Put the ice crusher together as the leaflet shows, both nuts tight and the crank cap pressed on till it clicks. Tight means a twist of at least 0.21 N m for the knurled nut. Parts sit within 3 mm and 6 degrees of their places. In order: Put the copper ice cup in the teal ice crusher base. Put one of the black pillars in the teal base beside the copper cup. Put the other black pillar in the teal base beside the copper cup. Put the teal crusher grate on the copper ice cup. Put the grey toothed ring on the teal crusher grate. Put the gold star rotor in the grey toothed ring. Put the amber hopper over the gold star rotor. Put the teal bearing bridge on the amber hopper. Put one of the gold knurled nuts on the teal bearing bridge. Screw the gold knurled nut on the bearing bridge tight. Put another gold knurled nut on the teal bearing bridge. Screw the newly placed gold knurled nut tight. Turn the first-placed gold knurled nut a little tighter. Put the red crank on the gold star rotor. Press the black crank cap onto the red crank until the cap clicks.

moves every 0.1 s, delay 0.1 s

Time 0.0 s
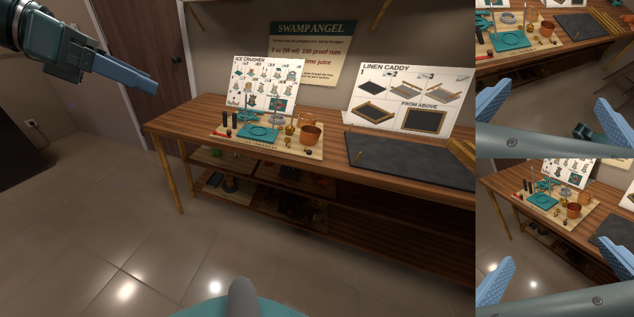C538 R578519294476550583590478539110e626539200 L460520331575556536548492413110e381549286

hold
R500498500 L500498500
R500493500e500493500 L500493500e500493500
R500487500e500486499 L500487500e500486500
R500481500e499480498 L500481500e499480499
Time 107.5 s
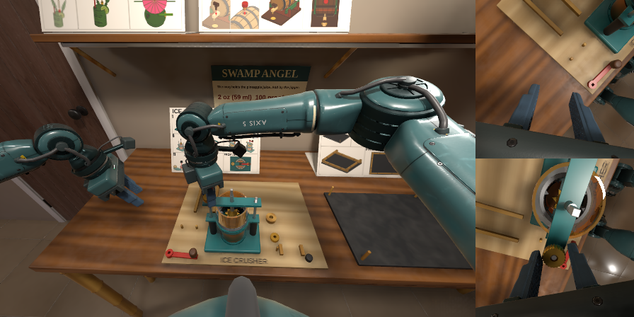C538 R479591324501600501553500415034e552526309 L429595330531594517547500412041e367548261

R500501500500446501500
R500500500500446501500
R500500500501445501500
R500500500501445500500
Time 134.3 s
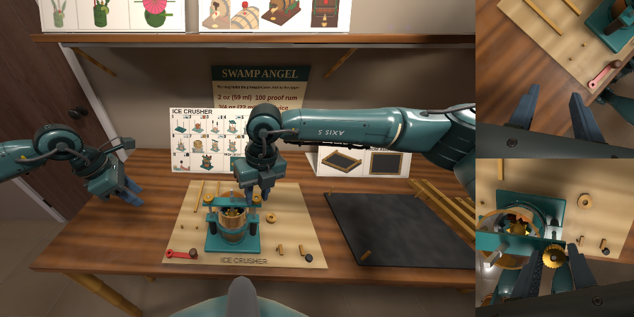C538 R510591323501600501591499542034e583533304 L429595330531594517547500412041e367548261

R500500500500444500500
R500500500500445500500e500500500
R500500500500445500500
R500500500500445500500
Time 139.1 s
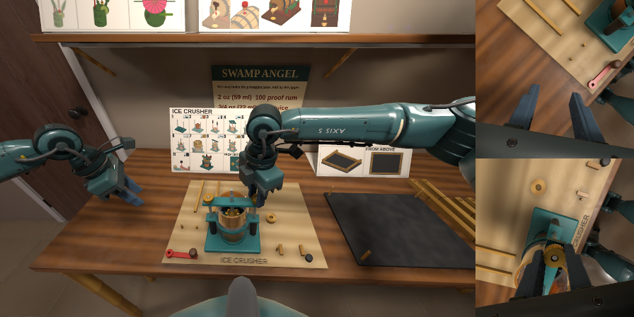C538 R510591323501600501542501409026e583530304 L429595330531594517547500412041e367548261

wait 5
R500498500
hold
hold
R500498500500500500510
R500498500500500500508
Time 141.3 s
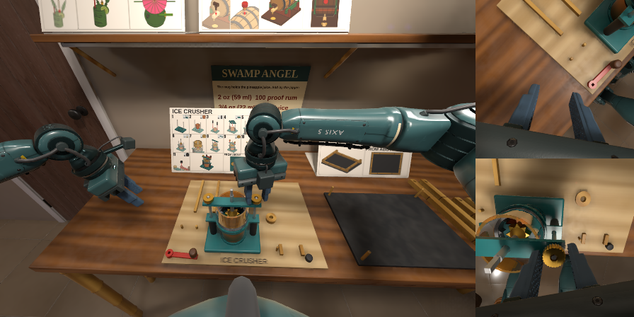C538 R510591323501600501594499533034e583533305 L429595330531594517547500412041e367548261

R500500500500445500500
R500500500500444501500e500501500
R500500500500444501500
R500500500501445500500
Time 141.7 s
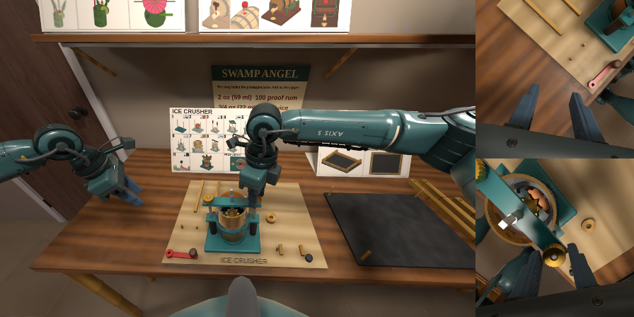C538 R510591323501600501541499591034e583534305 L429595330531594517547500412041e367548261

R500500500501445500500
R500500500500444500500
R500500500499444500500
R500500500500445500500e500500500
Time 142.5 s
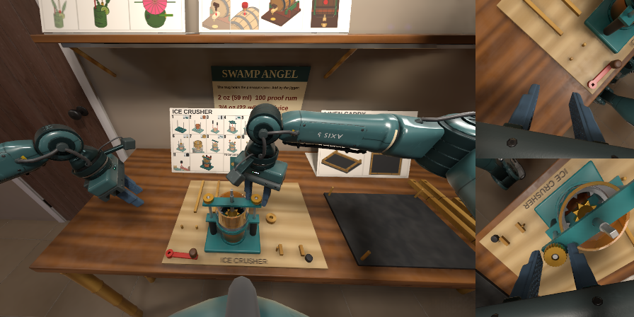C538 R510591323501600501407500537034e584537305 L429595330531594517547500412041e367548261

R500500500500444500500
R499500500500444500500e500499500
R500500500500457500500
R500500500500479500500
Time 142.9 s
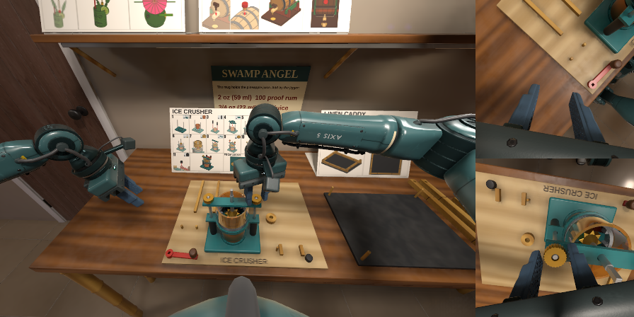C538 R510591323501600501409501459034e583538305 L429595330531594517547500412041e367548261

R500500500
hold
R500500500500500500466
hold
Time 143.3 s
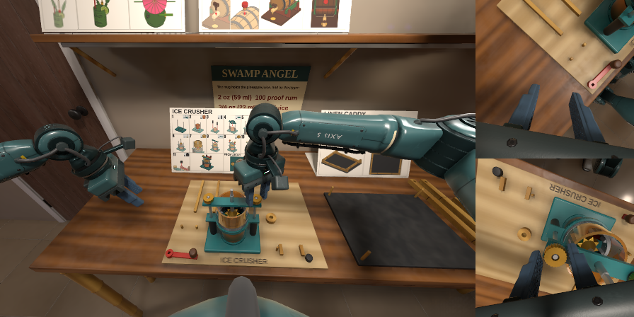C538 R510591323501600501414501450034e583537305 L429595330531594517547500412041e367548261

hold
hold
R501500500500512500500
R501500500500534500500
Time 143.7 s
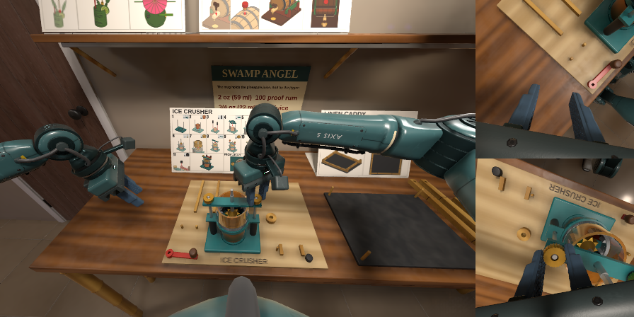C538 R510591323501600501413501451027e583538305 L429595330531594517547500412041e367548261

R501500500500550500500
R501500500500555500500
R501500500500556500500
R501500500500556500500
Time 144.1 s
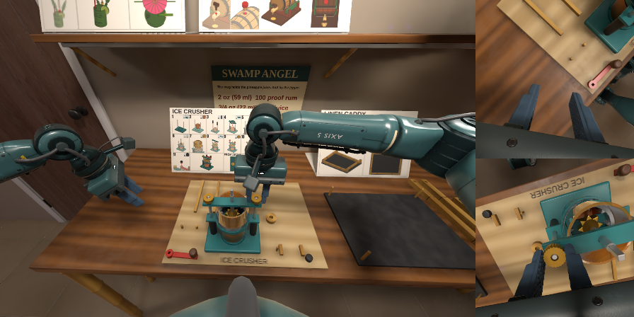C538 R510591323500600501402500519027e584537305 L429595330531594517547500412041e367548261

R501500500500555500500
R501500500500555500500
R501500500500556500500e501494499
R501500500500556500500
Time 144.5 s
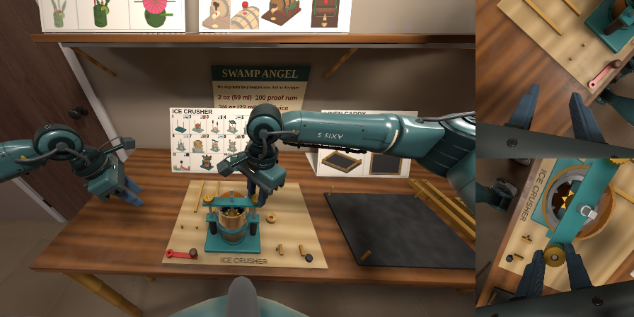C538 R510591323501600502445499584027e584537305 L429595330531594517547500412041e367548261

R501500500499556500500
R501500500499555500500
R501500500500556500500
R501500500500556499500
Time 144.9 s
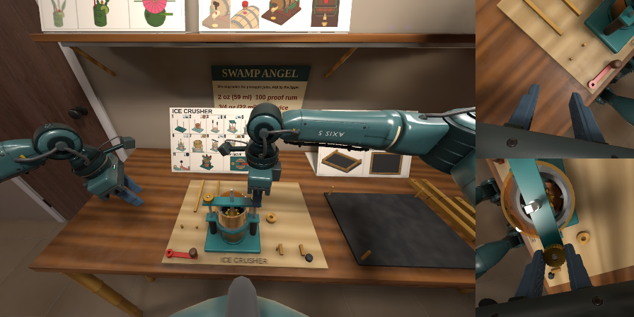C538 R510591323500600501523498597027e584535305 L429594330531594517547500412041e367548261

R501500500500556499500
R500500500500556500500
R500500500500556500500
R500500500500556500500
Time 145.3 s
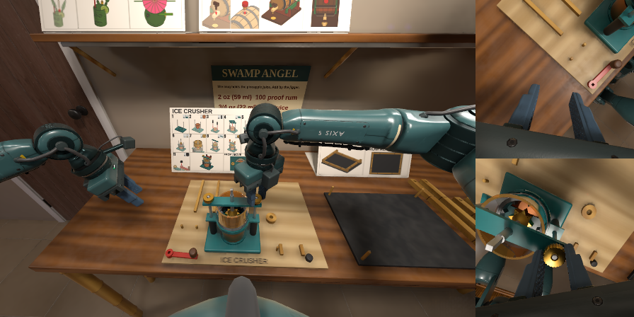C538 R510591323501600502586499550027e584534305 L429594330531594517547500412041e367548261

R500500500500556500500
R500500500499555500500e501493499
R500500500499555500500
R500500500500555500500
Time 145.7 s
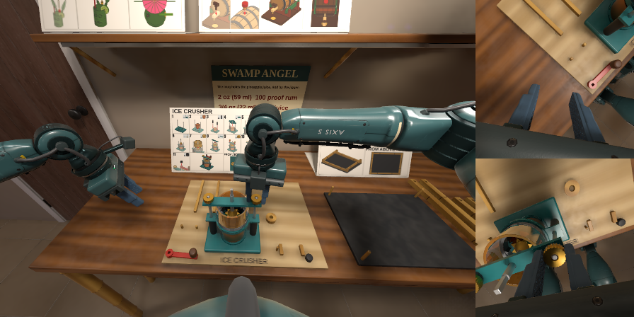C538 R510591323501600501596500472027e583532304 L429595330531594517547500412041e367548261

R500500500500556500500
R500500500500556500500
R500500500500544500500
R500500500500522500500
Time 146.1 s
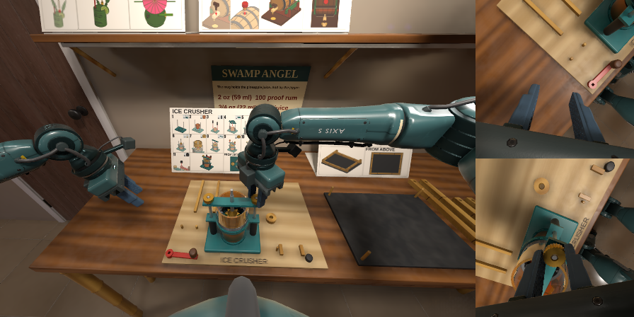C538 R510591323501600501547501412027e583530304 L429595330531594517547500412041e367548261

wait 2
R500500500500500500500
hold
R500500500500500500510
R500500500500500500507
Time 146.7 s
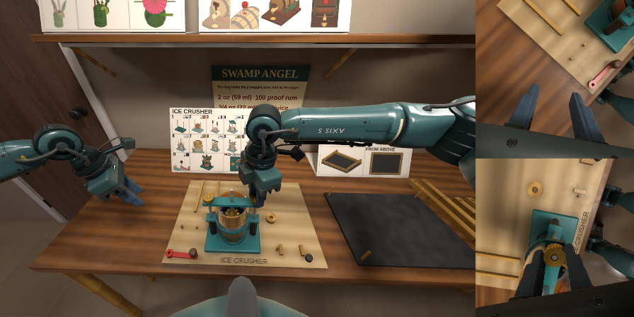C538 R510591323501600501538501407027e583530304 L429595330531594517547500412041e367548261

hold
hold
R500500500500488500500
R500500500500467500500
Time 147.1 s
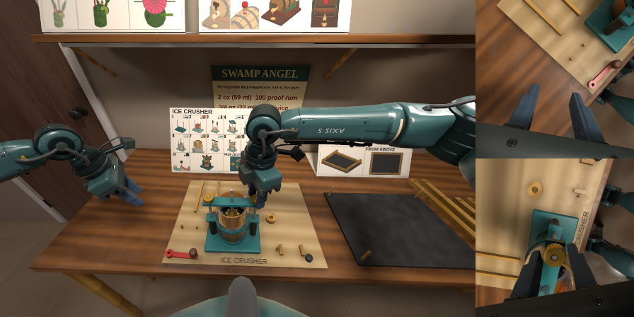C538 R510591323501600501538501407034e583530304 L429595330531594517547500412041e367548261

R501500500500451500500
R501500500500445500500
R500500500500444500500
R500500500500444500500e500501500
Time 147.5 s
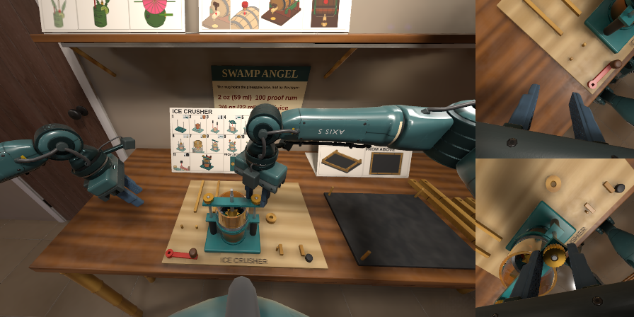C538 R510591323501600501584500446034e583532304 L429595330531594517547500412041e367548261

R500500500500445500500
R500500500500445500500
R500500500500445500500
R500500500500445500500
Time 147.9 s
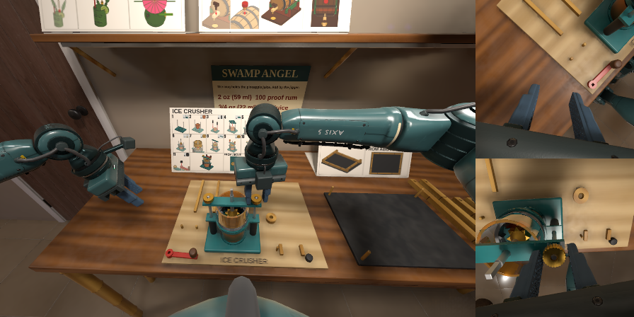C538 R510591323501600501597499524034e583533305 L429595330531594517547500412041e367548261

R500500500500445500500
R500500500500444501500e500501500
R500500500500444501500
R501500500500444500500
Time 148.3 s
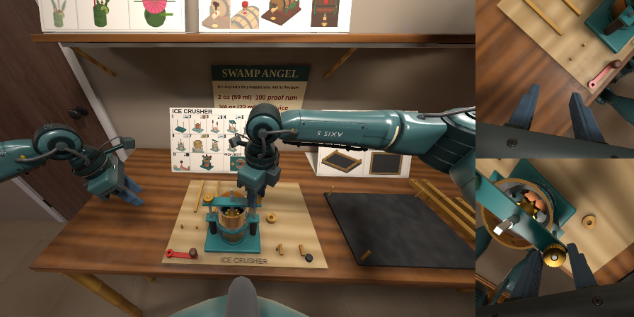C538 R510591323501600501550499587034e583535305 L429595330531594517547500412041e367548261

R501500501500444500500
R500500501500445500500
R500500500500445500500
R500500500500445500500e500500500
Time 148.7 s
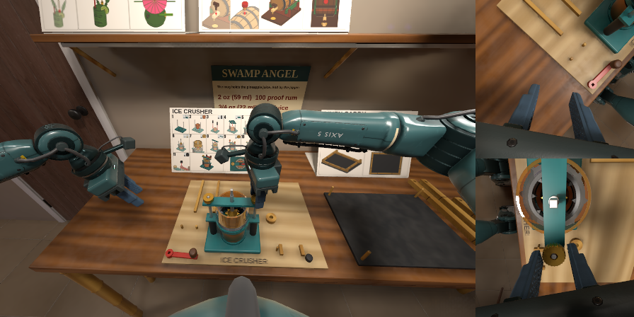C538 R510591324501600501471499596034e584536305 L429595330531594517547500412041e367548261

R500500500500445500500
R499500500500445500500
R499500500500444500500
R500500500500445500500
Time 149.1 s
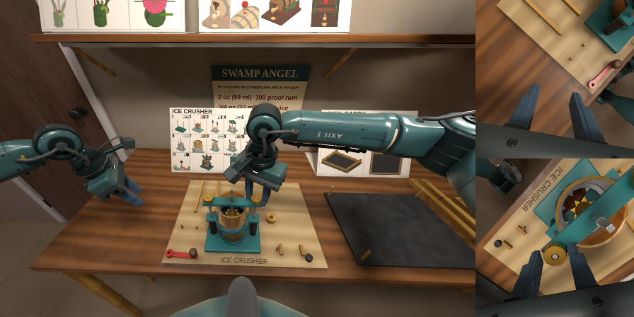C538 R510591323501600501411500546034e583537305 L429595330531594517547500412041e367548261

R500500500500445500500e500500500
R500500500500444500500
R500500500500457500500
R500501500500478500500
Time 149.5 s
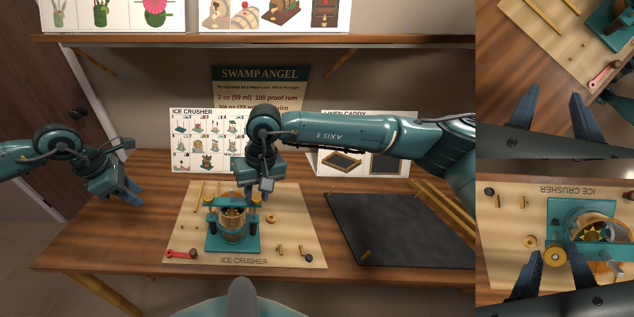C538 R510591324501600501406501467034e583538305 L429595330531594517547500412041e367548261

hold
hold
R500500500500501500466
hold
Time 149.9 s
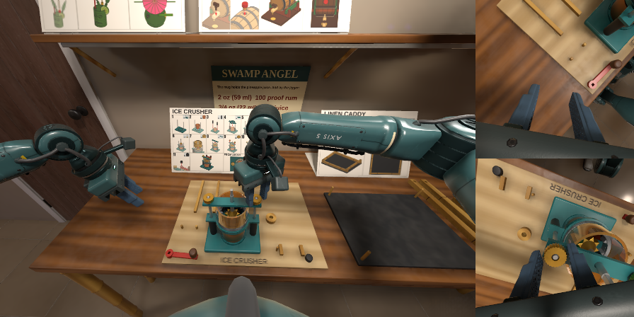C538 R510592324501600502414502449034e583538305 L429595330531594517547500412041e367548261

hold
hold
R501500500500512500500
R501500500500533500500
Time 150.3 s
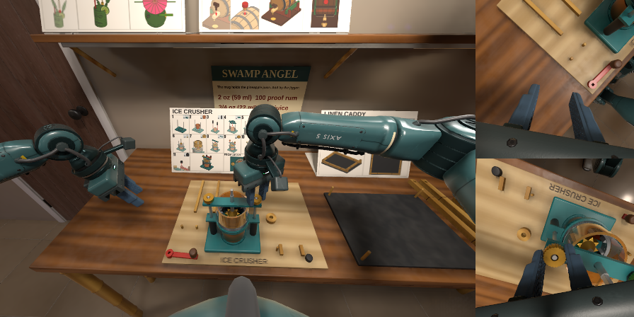C538 R510592323501600501414501450027e583538305 L429595330531594517547500412041e367548261

R501500500500550500500
R501500500500556500500
R501500500500556500500e499496500
R501500500500555500500
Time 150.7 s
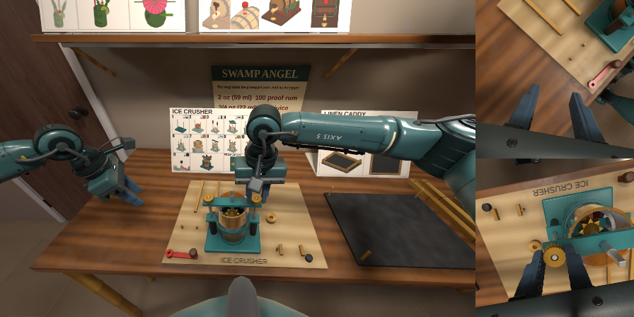C538 R510592323501600502400501509027e584538305 L429595330531594517547500412041e367548261

R501500500500555500500
R501500500500555500500
R501500500500555500500
R501500500500556500500
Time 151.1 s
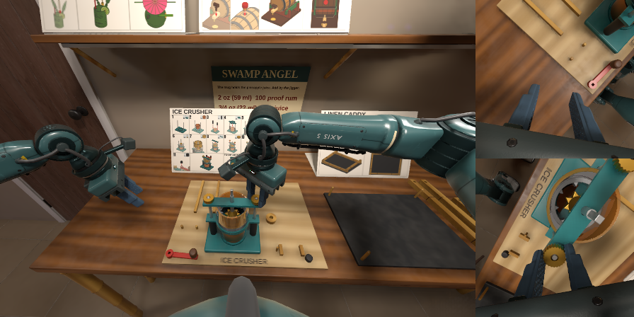C538 R510592323501600502437499578027e584537305 L429595330531594517547500412041e367548261

R501500500500556500500e501494499
R500500500500556500500
R500500500500555500500
R500500500500555500500
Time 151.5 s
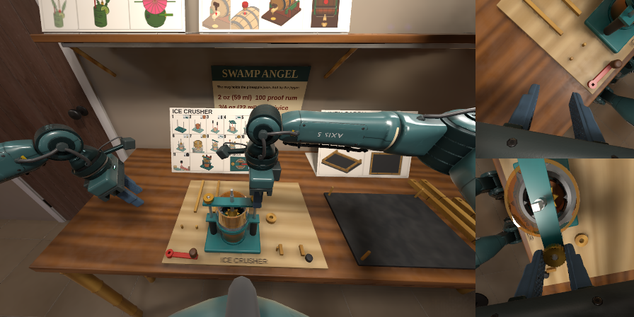C538 R510592323501600501514498599027e584535305 L429595330531594517547500412041e367548261

R500500500500555500500
R500499500500556500500
R500499500500556500500
R500499500500555500500
